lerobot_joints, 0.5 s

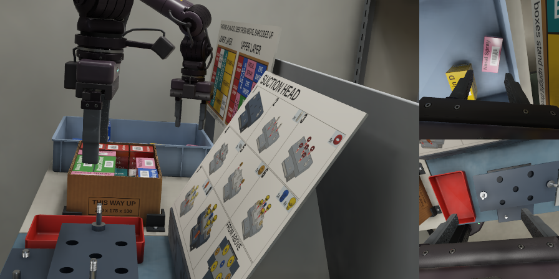R joints 109 73 -117 114 -80 2 129, 409 -348 220, 0 0 -100, 0 -100 0, 110. L joints 91 39 -124 59 -61 17 7, 583 372 118, 0 0 -100, 96 -29 0, 54. Torso joints 829. Base. Camera 491 -1118 409, 10 97 -22, 99 -8 9
{"right_j1.pos": 109.3, "right_j2.pos": 73.1, "right_j3.pos": -117.2, "right_j4.pos": 113.5, "right_j5.pos": -79.8, "right_j6.pos": 1.6, "right_j7.pos": 129.3, "right_grip.pos": 100, "left_j1.pos": 91.4, "left_j2.pos": 38.6, "left_j3.pos": -123.7, "left_j4.pos": 58.6, "left_j5.pos": -61.3, "left_j6.pos": 17.2, "left_j7.pos": 7.5, "left_grip.pos": 49, "t1.pos": 828.6, "forward.pos": 0.0, "left.pos": 0.0, "turn_left.pos": 0.0}

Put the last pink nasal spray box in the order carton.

{"right_j1.pos": 109.3, "right_j2.pos": 73.1, "right_j3.pos": -117.2, "right_j4.pos": 113.5, "right_j5.pos": -79.8, "right_j6.pos": 1.6, "right_j7.pos": 129.3, "right_grip.pos": 100, "left_j1.pos": 90.2, "left_j2.pos": 38.1, "left_j3.pos": -123.6, "left_j4.pos": 57.4, "left_j5.pos": -60.4, "left_j6.pos": 16.9, "left_j7.pos": 7.6, "left_grip.pos": 49, "t1.pos": 828.8, "forward.pos": 0.0, "left.pos": 0.0, "turn_left.pos": 0.0}
